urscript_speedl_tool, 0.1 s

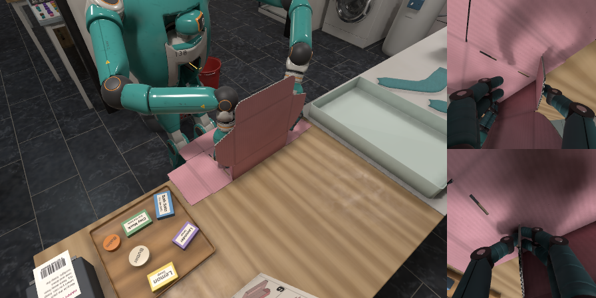R 9 660 514, 5 98 -18, 99 -3 16, 0, tips 0 -9 144, 12 5 144, -12 5 145. L 189 619 661, -22 85 -47, 94 5 -34, 61, tips 0 41 146, 12 -38 146, -12 -37 147. Base. Camera 1480, -1 75 66, 100 2 0

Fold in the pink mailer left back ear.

speedl(in_tool([0.000, 0.000, 0.000, 0.00, 0.00, 0.00]), a=5) # right
rq_move(255) # right
set_thumb([0.000, 0.000, 0.000]) # right
set_index([0.000, 0.000, 0.000]) # right
set_middle([0.000, 0.000, 0.000]) # right
speedl(in_tool([-0.015, -0.142, 0.052, -0.03, 0.00, 0.80]), a=5) # left
rq_move(135) # left
set_thumb([0.000, -0.015, 0.002]) # left
set_index([0.000, 0.000, 0.000]) # left
set_middle([0.000, 0.000, 0.000]) # left
set_base([0.000, 0.000, 0.00])
